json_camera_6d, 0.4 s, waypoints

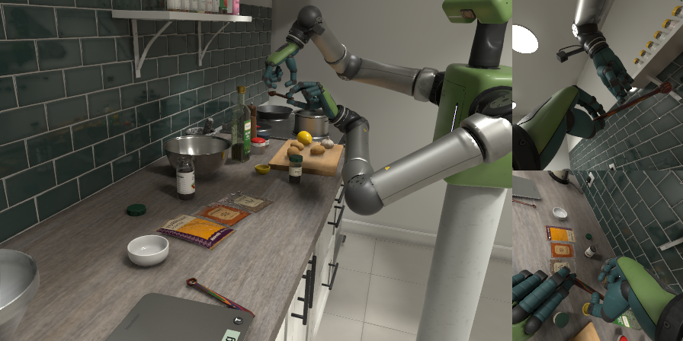R 74 -247 1226, 6 93 37, -95 16 -26, 13, tips 17 27 106, 18 67 107, 6 43 74, -10 40 66, -21 39 59. L 101 -212 1176, -99 10 -9, 6 94 34, 1, tips 15 -37 124, 24 -54 125, 6 -54 125, -10 -42 56, -22 -42 51. Camera 515, 2 -94 -34
{"right": {"position": [0.074, -0.247, 1.226], "rotation": [0.303, 0.333, -0.893, -0.951, 0.164, -0.262], "gripper": 0.013, "thumb": [0.017, 0.027, 0.106], "index": [0.018, 0.067, 0.107], "middle": [0.006, 0.043, 0.074], "ring": [-0.010, 0.040, 0.066], "little": [-0.021, 0.039, 0.059]}, "left": {"position": [0.101, -0.212, 1.176], "rotation": [-0.120, -0.330, 0.936, 0.061, 0.939, 0.339], "gripper": 0.001, "thumb": [0.015, -0.037, 0.124], "index": [0.024, -0.054, 0.125], "middle": [0.006, -0.054, 0.125], "ring": [-0.010, -0.042, 0.056], "little": [-0.022, -0.042, 0.051]}}

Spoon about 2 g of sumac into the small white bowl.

{"right": {"position": [0.073, -0.269, 1.218], "rotation": [0.304, 0.334, -0.892, -0.951, 0.164, -0.262], "gripper": 0.014, "thumb": [0.017, 0.026, 0.107], "index": [0.017, 0.067, 0.107], "middle": [0.006, 0.044, 0.074], "ring": [-0.010, 0.040, 0.066], "little": [-0.021, 0.039, 0.059]}, "left": {"position": [0.101, -0.212, 1.176], "rotation": [-0.120, -0.330, 0.936, 0.061, 0.939, 0.339], "gripper": 0.000, "thumb": [0.017, -0.053, 0.118], "index": [0.022, -0.045, 0.122], "middle": [0.005, -0.047, 0.121], "ring": [-0.010, -0.041, 0.057], "little": [-0.021, -0.040, 0.052]}}
